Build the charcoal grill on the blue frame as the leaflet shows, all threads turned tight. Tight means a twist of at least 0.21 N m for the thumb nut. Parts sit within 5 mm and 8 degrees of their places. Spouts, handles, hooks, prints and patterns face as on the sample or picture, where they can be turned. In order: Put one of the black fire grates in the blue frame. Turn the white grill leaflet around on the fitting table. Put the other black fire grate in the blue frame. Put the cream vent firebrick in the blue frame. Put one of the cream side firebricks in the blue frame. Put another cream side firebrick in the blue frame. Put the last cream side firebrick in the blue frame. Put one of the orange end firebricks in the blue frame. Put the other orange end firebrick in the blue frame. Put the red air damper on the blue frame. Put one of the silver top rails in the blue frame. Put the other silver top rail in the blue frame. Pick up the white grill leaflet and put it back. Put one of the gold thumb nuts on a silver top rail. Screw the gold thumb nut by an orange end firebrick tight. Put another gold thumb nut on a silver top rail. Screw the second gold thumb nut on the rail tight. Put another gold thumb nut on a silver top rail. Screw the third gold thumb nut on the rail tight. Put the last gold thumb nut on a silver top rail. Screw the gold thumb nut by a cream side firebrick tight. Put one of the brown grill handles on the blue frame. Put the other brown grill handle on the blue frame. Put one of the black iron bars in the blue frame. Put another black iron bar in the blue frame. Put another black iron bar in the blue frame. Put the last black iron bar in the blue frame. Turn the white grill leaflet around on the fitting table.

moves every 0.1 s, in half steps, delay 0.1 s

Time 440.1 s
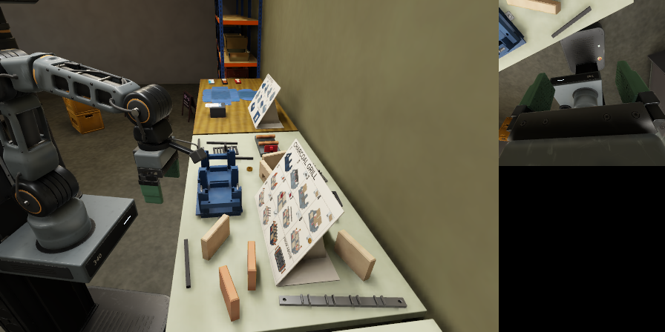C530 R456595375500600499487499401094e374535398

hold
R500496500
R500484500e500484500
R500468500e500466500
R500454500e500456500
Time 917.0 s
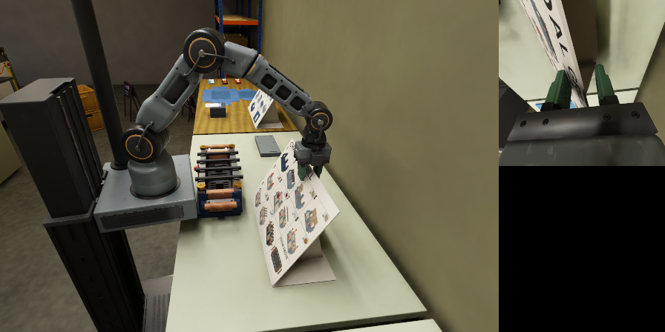C530 R554617422500600500599500512038e479525426

R504502500
hold
hold
R500488500
R500474500
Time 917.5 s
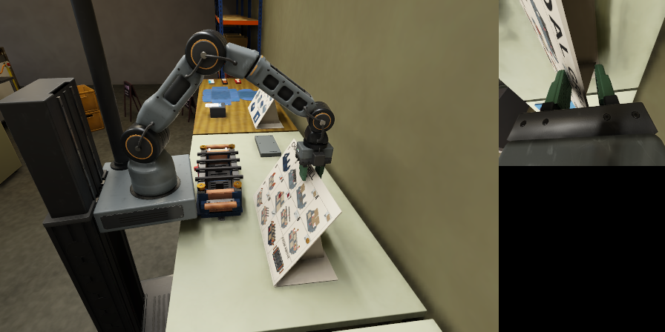C530 R555617422500600500599500512038e480526426

R500454500
R500440500500500500532
R500426500
R500420500
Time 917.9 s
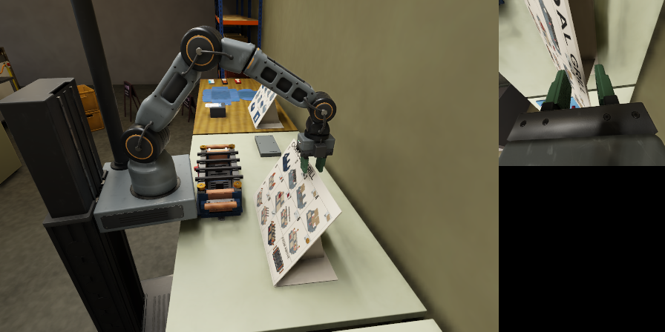C530 R555608422500600500599500512038e476524426

R500420500
R500430500
R500446500
R500466500
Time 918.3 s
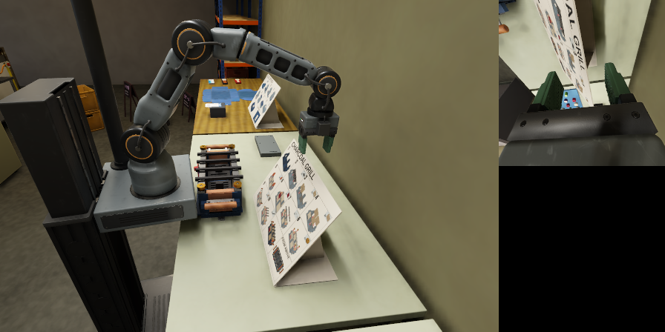C530 R555592422500600500599500512068e472520427

R500482500
hold
hold
hold
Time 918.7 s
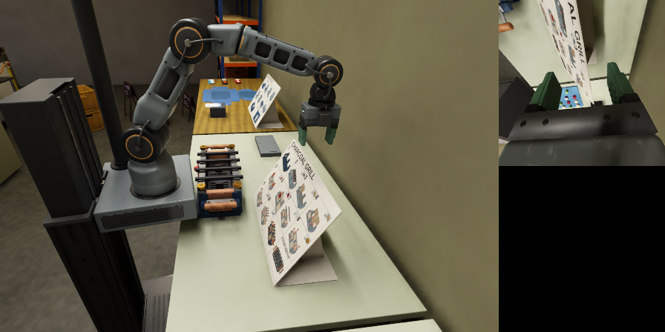C530 R555587422500600500599500512070e471520427

hold
hold
hold
hold
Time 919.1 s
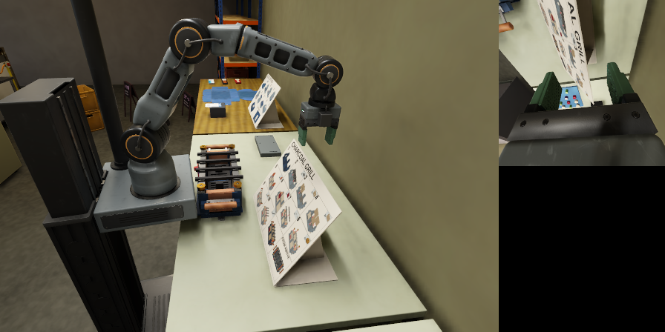C530 R555587422500600500599500512070e471520427

hold
hold
hold
hold
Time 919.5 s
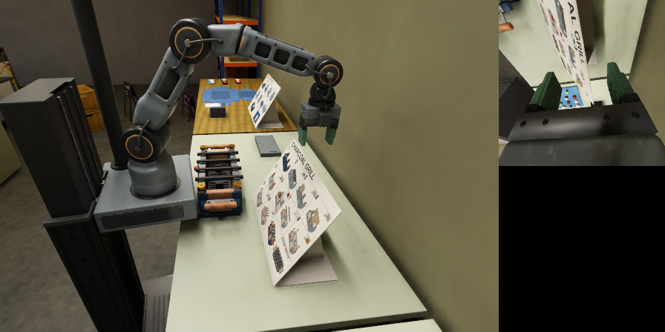C530 R555587422500600500599500512070e471520427

done
